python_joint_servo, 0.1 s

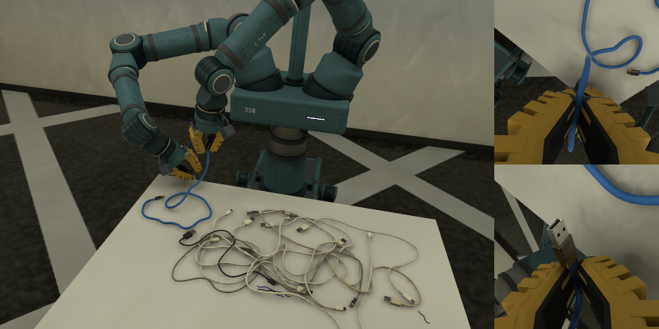R joints 68 78 62 103 -58 72 -7, 436 -227 40, -33 57 -75, 37 -65 -66, 3. L joints -31 58 3 90 -13 43 82, 490 -166 160, -9 -16 -98, 61 -79 7, 2. Torso joints 106. Camera 1243 102 611, -83 -18 -53, -23 97 3
right.servo_j([1.186, 1.360, 1.090, 1.789, -1.004, 1.257, -0.117])
right.gripper.move(0.003)
left.servo_j([-0.542, 1.018, 0.058, 1.574, -0.228, 0.743, 1.433])
left.gripper.move(0.002)
torso.move(0.106)

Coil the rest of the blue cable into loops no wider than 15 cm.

right.servo_j([1.239, 1.301, 1.082, 1.899, -1.062, 1.146, -0.010])
left.servo_j([-0.552, 0.993, 0.032, 1.684, -0.290, 0.615, 1.400])
left.gripper.move(0.003)
